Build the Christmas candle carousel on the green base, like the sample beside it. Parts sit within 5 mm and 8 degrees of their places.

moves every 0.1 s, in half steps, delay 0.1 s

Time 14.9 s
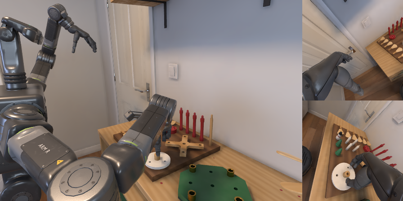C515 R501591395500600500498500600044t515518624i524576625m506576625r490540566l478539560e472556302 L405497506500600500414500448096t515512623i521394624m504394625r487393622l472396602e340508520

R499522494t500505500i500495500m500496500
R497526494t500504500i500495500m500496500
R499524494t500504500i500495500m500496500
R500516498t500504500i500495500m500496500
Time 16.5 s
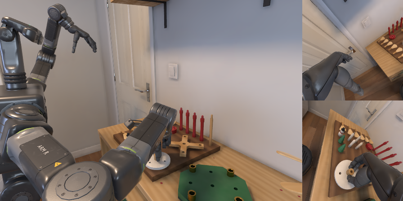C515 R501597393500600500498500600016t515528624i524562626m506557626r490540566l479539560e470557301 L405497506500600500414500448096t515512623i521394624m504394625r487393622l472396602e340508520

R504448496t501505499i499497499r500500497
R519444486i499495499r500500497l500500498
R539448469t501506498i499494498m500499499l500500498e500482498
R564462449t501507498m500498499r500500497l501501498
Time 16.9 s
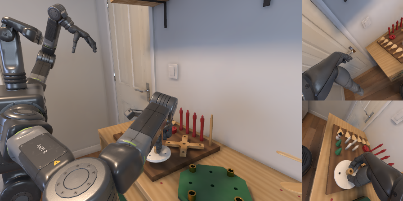C515 R502587392500600500498500600015t515530624i524562626m506558624r490540562l479539557e471555301 L405497506500600500414500448096t515512623i521394624m504394625r487393622l472396602e340508520

R582480435t501508498i499493498r500501497l501501498
R586500429t501509498i499493498l500501498
R586512427t501508498i499494498r500501498l500500498
R584520427t501507498m500499500r500501498l500500498
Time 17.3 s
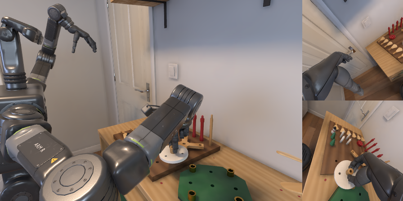C515 R520583378500600500498500600013t514531624i524561626m506557624r490540559l479541553e471554302 L405497506500600500414500448096t515512623i521394624m504394625r487393622l472396602e340508520

R582520427t502508498l500501498
R576516434t502509498i499493498m500498500
R565510443m500498499r500501499
R548504460t502511498i499491498m500496499
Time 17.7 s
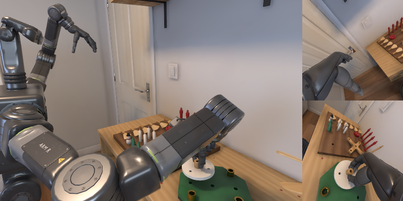C515 R535587364500600501498499600013t515531624i524561626m506557624r490541557l478541552e473555304 L405497506500600500414500448096t515512623i521394624m504394625r487393622l472396602e340508520

R530500476t502511497i498491497r500501499
R513498491
Rt502507498i498493498m500499500r499501499
hold
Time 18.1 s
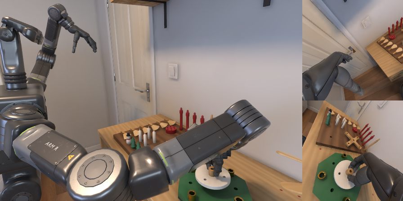C515 R542588358500600500498500600013t515531624i524561626m506556624r490542556l478542551e476555308 L405497506500600500414500448096t515512623i521394624m504394625r487393622l472396602e340508520

hold
hold
R500500502500502502500
R502504504500504504500
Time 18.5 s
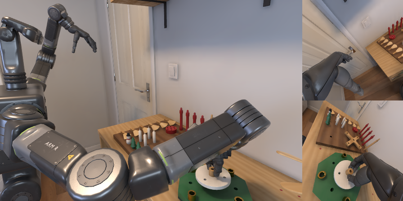C515 R542588358500600500498500600013t515531624i524561626m506556625r490543556l478542551e476555308 L405497506500600500414500448096t515512623i521394624m504394625r487393622l472396602e340508520

R504504504499504506500
R504504504501504506500
R502504504501502506500
R502508502
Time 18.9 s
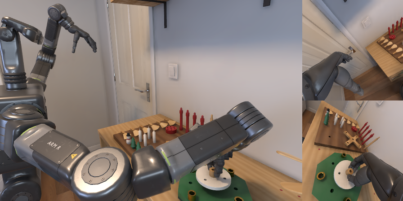C515 R543589359496600501501499600013t515531624i524561626m506556625r490543556l478542551e478556311 L405497506500600500414500448096t515512623i521394624m504394625r487393622l472396602e340508520

R500510502500500502500
R498510500e500496498
R498512500
R498514500
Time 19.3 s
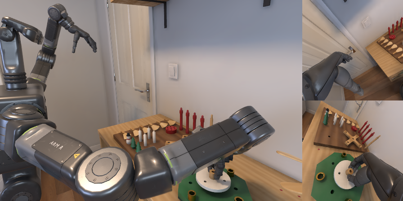C515 R543592359494600501501500600013t515531624i524561626m506556625r490543556l478542551e478556311 L405497506500600500414500448096t515512623i521394624m504394625r487393622l472396602e340507520

R498520502
R498518502
hold
hold
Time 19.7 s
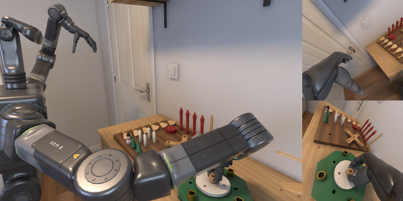C515 R543595359494600501501499600013t515530624i524561626m506556625r490543556l478542551e477557310 L405497506500600500414500448096t515512623i521394624m504394625r487393622l472396602e340507520

R500502502t501510497i499492497m500499499
Rt501511497m500498499
Rt501509498i499494498
R500500500t501503500i499498500m500500501
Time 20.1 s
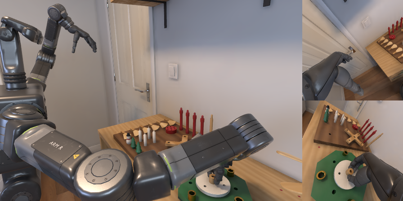C515 R543595359494600501501499600013t515530624i524561626m506555625r490543556l478542551e478557310 L405497506500600500414500448096t515512623i521394624m504394625r487393622l472396602e340508520

R500498500t500499500i500501500m500501500
Rt500499500i500502500m500502500
R498498502t500498500i500502500m500503500
Rt500498500i499502500m500503500
Rt501494500i499507500m500508500r500499501l500499501
Rt501490500i500511500m500514501r501497503l500500503
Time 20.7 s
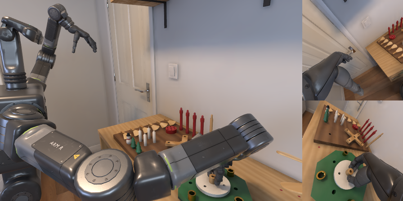C515 R543596359494600501501499600019t514527624i524564626m506559625r490543556l478542551e478557310 L405497506500600500414500448096t515512623i521394624m504394625r487393622l472396602e340508520

R500496500t500490500i500511500m500515501r500498506l500499504
R500486500t500494500r500499504l501497504
R498474502t500498500i500503499m500505500r500500503l501498504
R494462503r500500502l501499504
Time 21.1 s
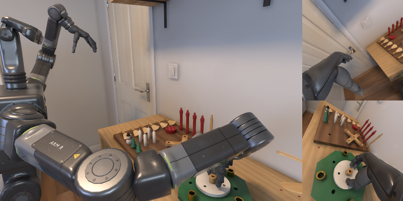C515 R543593359494600501501499600043t515517624i524576626m506575626r490540561l478539556e478556311 L405497506500600500414500448096t515512623i521394624m504394625r487393622l472396602e340507520

R487452509500502500500r500500502
R466454527500504500500r500500502
R444460547498506498500r500500502
R427478560498510498500r500500502
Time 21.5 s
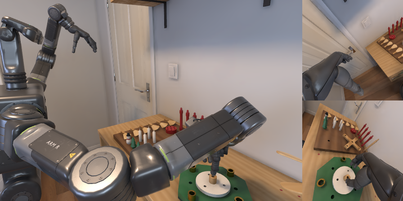C515 R537585364495600500503500600044t515517624i524576625m506576625r490540564l479539559e476555307 L405497506500600500414500448096t515512623i521394624m504394625r487393622l472396602e340507520

R416490569500512498500r500500502
R410502571500514498500
R410506571500516498500
R410510571500518498500e482490478
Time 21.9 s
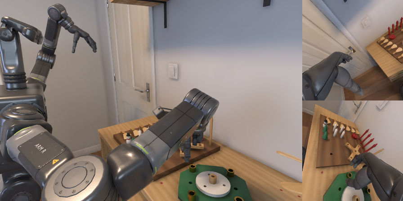C515 R520584379497600500513501599044t515517624i524576625m506576625r490540566l479539559e470554300 L405497506500600500414500448096t515512623i521394624m504394625r487393622l472396602e340507520

R412510571500518498500
R412506571502516498500
R412504573502516498500
R412500571500514498500
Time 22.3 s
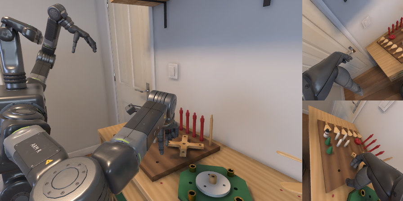C515 R502586393499600500525500597044t515517624i524576625m506576625r490540566l479539559e469553299 L405497506500600500414500448096t515512623i521394624m504394625r487393622l472396602e340508520

R414496571500512498500
R422492566500510500500
R435492555500508500500
R453494538e523498532
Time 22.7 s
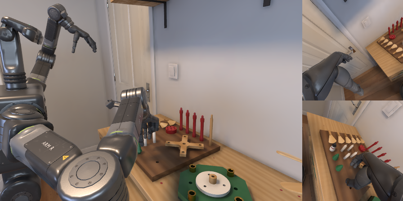C515 R486585407500600500532500595044t515517624i524576625m506576625r490540566l479539559e476555308 L405497506500600500414500448096t515512623i521394624m504394625r487393622l472396602e340507520

R470496524
R487498511
hold
hold
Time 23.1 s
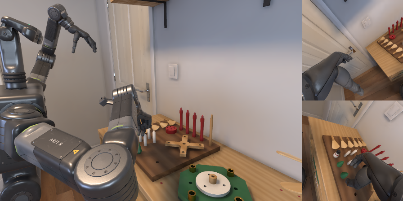C515 R482585410500600500533500594044t515517624i524576625m506576625r490540566l479539559e478555311 L405497506500600500414500448096t515512623i521394624m504394625r487393622l472396602e340507521

R500498498
R500500498t500503500i500498500m500497500
R500508498t500505500i500496500m500495500
R500522496t500505500i500496500m500495500
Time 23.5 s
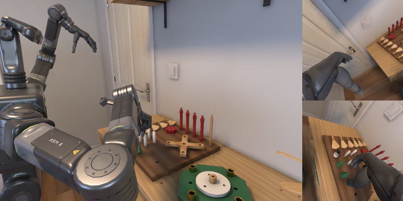C515 R482585410500600500533500595041t515519625i524575625m506574625r490540566l479539559e478555311 L405497506500600500414500448096t515512623i521394624m504394625r487393622l472396602e340507521

R498540496500498500500t500505500i500496500m500495500
R498552496t500504500i500496500m500495500
R500548498t500504500i500496500m500495500
R500532500t500505500i500496500m500495500
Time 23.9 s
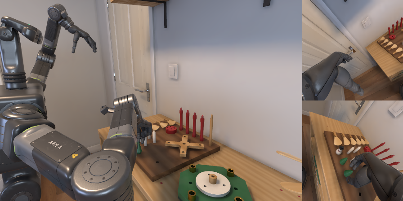C515 R482595409500600500532500595028t515525625i524569625m506567626r490540566l479539559e476558309 L405497506500600500414500448096t515512623i521394624m504394625r487393622l472396602e340507521

R500516500t500505500i500496500m500495500
Rt500505500i500496500m500495500
Rt500505500i500496500m500494500
Rt500505500i500496500m500494500
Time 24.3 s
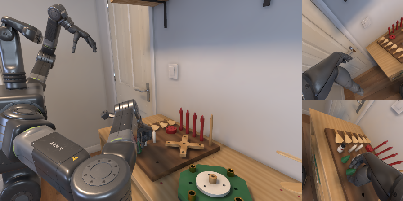C515 R482597409500600500532500595018t515530625i524565625m506561626r490540566l479539559e476559308 L405497506500600500414500448096t515512623i521394624m504394625r487393622l472396602e340507521

Rt500505500i500496500m500494500
Rt499500499i500496500m500499499
R498500500i500495500
Rt500507499i500499500m500495498
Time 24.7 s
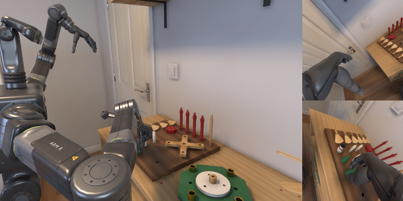C515 R482597410500600500532500595015t515530625i524560626m506560626r490540566l479539559e476559308 L405497506500600500414500448096t515512623i521394624m504394625r487393622l472396602e340507521

R498498500t501511498m500494498r500501498l500500498
R500488500i499500499r500500497
R500476498i499497498m500493497r500500497l501500497
R502462496r500500497
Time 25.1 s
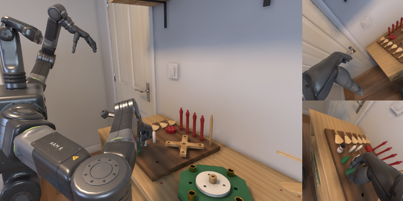C515 R482595410500600500532500595012t515534625i524562625m506560626r490540563l479539557e476558309 L405497506500600500414500448096t515512623i521394624m504394625r487393622l472396602e340507521

R507454493r500500497l501501498
R528454478t501507498m499495498r500500497l500500498
R550460460l500501498
R571468444r500501498
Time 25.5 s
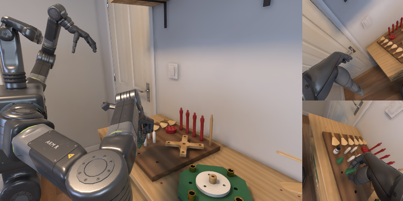C515 R486587406500600500532500595012t516533625i524562625m506558626r490540560l479539555e476556308 L405497506500600500414500448096t515512623i521394624m504394625r487393622l472396602e340507521

R582476437502500500500l500501499
R588484433
R590486433t500507498i499495499r500501499
R590488435502500498500t500508498l500501499
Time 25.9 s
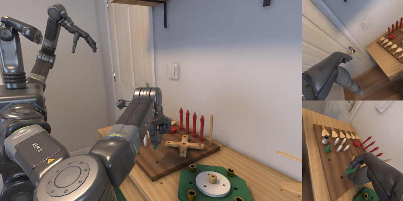C515 R502583393500600501532499595011t516534625i524562625m506558626r490541559l479541553e470553300 L405497506500600500414500448096t515512623i521394624m504394625r487393622l472396602e340507521

R590490437t500509497m500495498r500501498
R590492435502500498500l500501498
R588492435502500498500i499494498r499501498
R588494433e507496507
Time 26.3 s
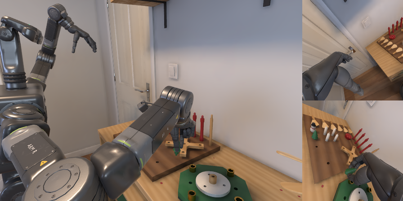C515 R521581380501600503532497595011t516534624i524562625m506557626r490542557l478542552e467552297 L405497506500600500414500448096t515512623i521394624m504394625r487393622l472396602e340507521

R586496433502500498500
R586498429
R582502431
R568512435500500498500
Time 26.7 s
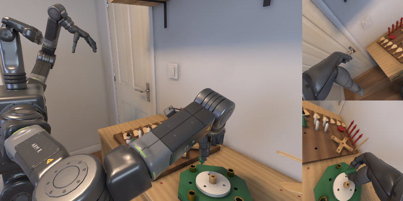C515 R541581363501600505532495595011t516534624i524561625m506557626r490543556l478542551e471553301 L405497506500600500414500448096t515512623i521394624m504394625r487393622l472396602e340508520

R553520444 L498500502
R533524463
R515522483t499507498i499496499m501498499
R502512494r500500501l501499501
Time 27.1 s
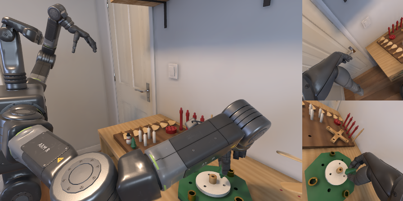C515 R549585355502600505532495595011t516534624i524561625m506557626r490543556l478542551e473554303 L405497506500600500414500448096t515512623i521394624m504394625r487393622l472396602e340508520

R500504498
Rm500497499
hold
hold
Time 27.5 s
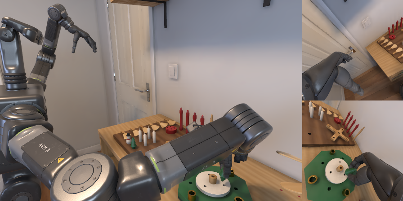C515 R549587354502600505532495595011t515534624i524562625m507558626r490542557l479541552e473554304 L405497506500600500414500448096t515512623i521394624m504394625r487393622l472396602e340508520

R498498502498502496500
R498500502499502494500t502507498m499496498
R496500502499500492500
R498500502499500492500i499495498
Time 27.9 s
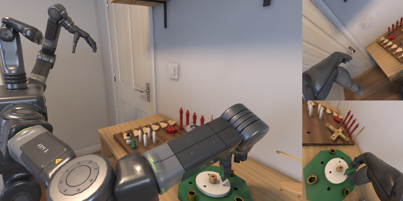C515 R549587355505600504532495594011t515534624i524562625m506558626r490542557l479541552e472554303 L405497506500600500414500448096t515512623i521394624m504394625r487393622l472396602e340508520

R498500500499500492500
R498500500499500494500
R498498502499500494500t501506499i499495499m501498500r500500501l500500501
R498498502499500494500
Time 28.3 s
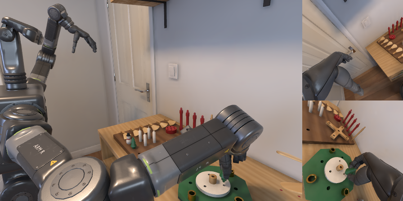C515 R549587354510599503532494595011t515534624i523562625m506557626r490542557l479541552e470554300 L405497506500600500414500448096t515512623i521394624m504394625r487393622l472396602e340508520

R498500500501500494500
R498502500501500494500
R498504500499500494500
R498506502498500496500
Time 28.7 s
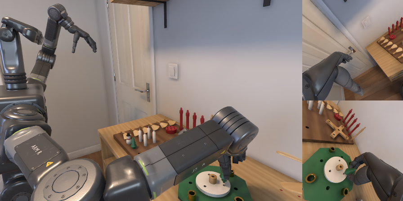C515 R549588354514599503532493595011t515533625i523562625m507557626r490542558l478541553e469554299 L405497506500600500414500448096t515512623i521394624m504394625r487393622l472396602e340508520

R500506502
R500508502
R498510502
R498512502
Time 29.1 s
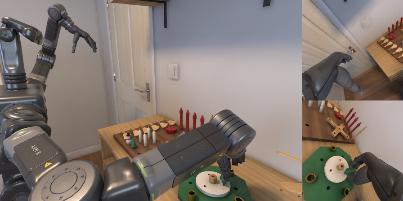C515 R549590354515599502532493595011t515533625i523562625m507557626r490542558l478541553e468554298 L405497506500600500414500448096t515512623i521394624m504394625r487393622l472396602e340508520

hold
R498506500t501508498m499497499
Rm499497498r500500499l500500499
Rt502510497i499494498m500496498
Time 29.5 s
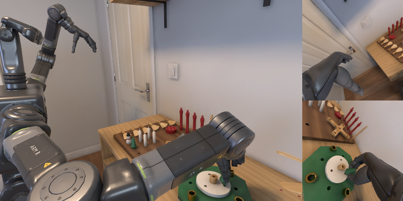C515 R549590354516599502532493595011t515533625i523561625m506557626r490542558l478541553e468555298 L405497506500600500414500448096t515512623i521394624m504394625r487393622l472396602e340508520

Rr500501498
R500496502l500501499
R498490502
R498484502
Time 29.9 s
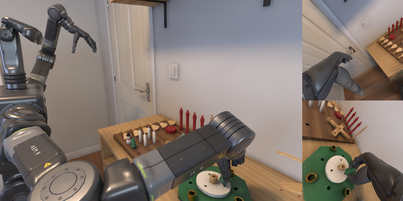C515 R549590354516599502532493595011t516534624i523562625m507557626r490543557l478541552e468554298 L405497506500600500414500448096t515512623i521394624m504394625r487393622l472396602e340508520

R500482502
R500486502
hold
hold
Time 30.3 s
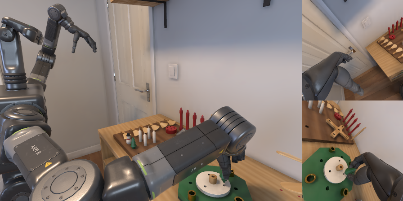C515 R549588355515599502532493595011t516534624i523562625m507557626r490543557l478542551e468554298 L405497506500600500414500448096t515512623i521394624m504394625r487393622l472396602e340508520

hold
R500500498
R500502498500500502500
R500508498
R500512500
R500514500
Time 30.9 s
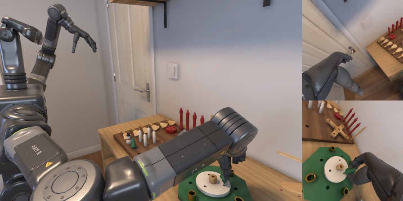C515 R550589354515599502532493595011t516534624i523562625m507557626r490543557l478542551e469554299 L405497506500600500414500448096t515512623i521394624m504394625r487393622l472396602e340508520

R498512500
hold
R498500502
hold
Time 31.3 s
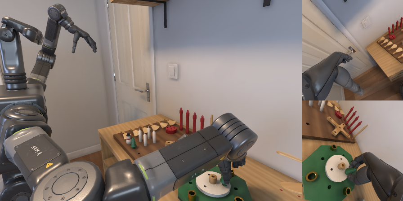C515 R550591354514599502532493595011t516534624i523562625m507557626r490543557l478542551e468555298 L405497506500600500414500448096t515512623i521394624m504394625r487393622l472396602e340508520

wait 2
R500502502t501506498i500495499m499498499
R500504502t500502500i500498500m500499500
Rt500499500i500501500m500501500
R498500500t500499500i499501500m501502500
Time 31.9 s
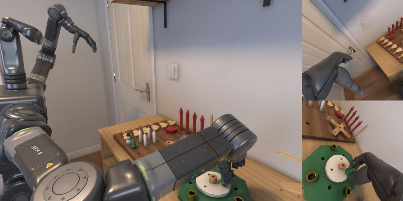C515 R550592354514599502532493595011t516533624i524562626m506557626r490543557l478542551e468555299 L405497506500600500414500448096t515512623i521394624m504394625r487393622l472396602e340508520

Rt500498500i499502500m500503500
Rt500498500i500502500m500503500
Rt500494500i500506500m500507500r500499501l500499501
Rt500490500i500511500m500513500r500499502
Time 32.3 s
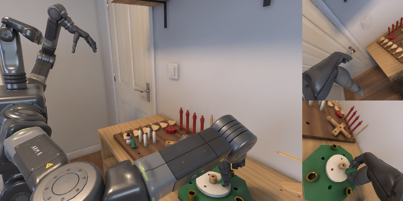C515 R550592354514599502532493595016t515531625i523564626m507560626r490543557l478542551e468555298 L405497506500600500414500448096t515512623i521394624m504394625r487393622l472396602e340508520

Rt500488500i500513500m500515500r500497504l501499503
R500496502i500508500r500498506l501498506
R500486502i500502500r500499505
R498472502r500500504l500500503
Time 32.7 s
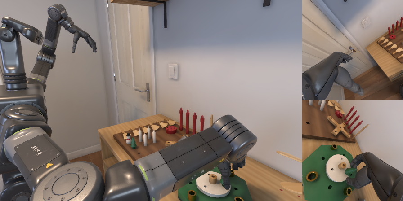C515 R550592354514599502532493595043t515519625i523577626m507576626r490540562l478540556e468555299 L405497506500600500414500448096t515512623i521394624m504394625r487393622l472396602e340508520

R498450500l500500502
R496428502500502500500r500500502e509480507
R489412511502510502500
R476406522502520502500r500500501l501500501
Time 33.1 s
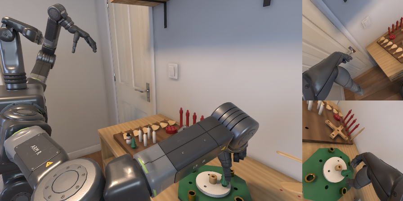C515 R549581354514599502533493594044t515518625i523576626m507576626r490540565l478539559e469552299 L405497506500600500414500448096t515512623i521394624m504394625r487393622l472396602e340508520

R459418537502528502500
R444434549502534502500
R433456557502538504500
R431476558502538504500
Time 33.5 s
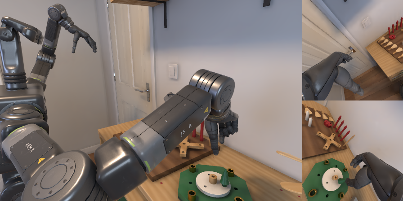C515 R540566362513599501552493585044t515518625i523576626m507576626r490540566l479539560e467549297 L405497506500600500414500448096t515512623i521394624m504394625r487393622l472396602e340508521

R433492557504538504500
R435502555504538504500
R435508553504540504500
R440512551502538504500
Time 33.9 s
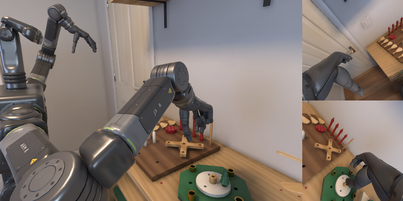C515 R526564374511599499573493568044t515518625i523576626m507576626r490540566l479539560e467549297 L405497506500600500414500448096t515512623i521394624m504394625r487393622l472396602e340508521

R442516549502538504500
R444518547504538504500e527498532
R444520547504540504500e533498539
R446522546502538504500
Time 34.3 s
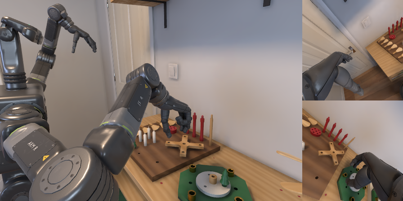C515 R516568383508600498587494548044t515518625i523576626m507576626r490540566l479539560e471549301 L405497506500600500414500448096t515512623i521394624m504394625r487393622l472396602e340508520

R444524547502538504500
R444524549502538504500
R444524549504538504500e545502582
R442526551502538504500e543486586
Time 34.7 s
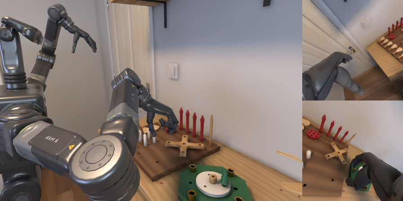C515 R503573394505600498598495519044t515518625i523576626m507576626r490540566l479539560e482550317 L405497506500600500414500448096t515512623i521394624m504394625r487393622l472396602e340508520

R439528553502538504500e538470592
R437528557502538504500e534456599
R433530563504540504500e527440609
R432528567504538504500e514428622
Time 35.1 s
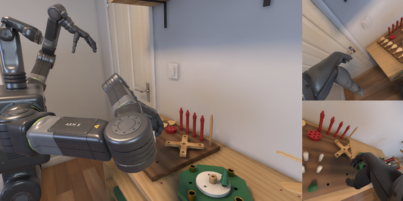C515 R490579405502600499600498492044t515518625i523576626m507576626r490540566l479539560e489542337 L405497506500600500414500448096t515512623i521394624m504394625r487393622l472396602e340508520

R435522563502534502500e506436617
R441518557502526502500e497448604
R458514543502518502500e493468578
R476506526502510502500e494478544
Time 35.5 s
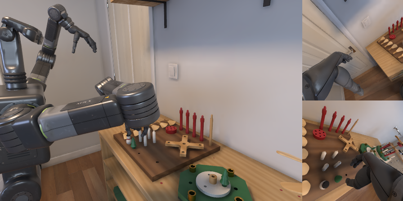C515 R478584417501600499596499472044t515518625i523576626m507576626r490540566l479539560e489532355 L405498507500600500414500448096t515512623i521394624m504394625r487393622l472396602e340508521

R489504509
hold
hold
hold
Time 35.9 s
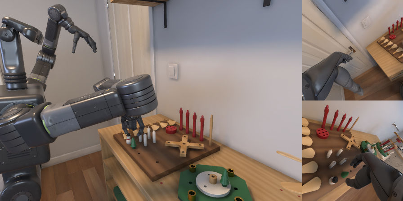C515 R475585421500600500595500468044t515518625i523576626m507576626r490540566l479539560e489529361 L405497507500600500414500448096t515512623i521394624m504394625r487393622l472396602e340508520

hold
hold
hold
R500498496
hold
